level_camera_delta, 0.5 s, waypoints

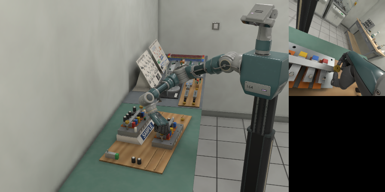R 89 873 1550, -3 100 -4, 78 0 -63, 13, tips 18 28 107, 17 67 108, 7 44 74, -10 40 66, -22 39 59. Base. Camera 959, 0 38 93, 100 1 0

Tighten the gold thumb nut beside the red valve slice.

R498502502500537499487t501508496i502490495m500500498r500500498l501501498 B500500500
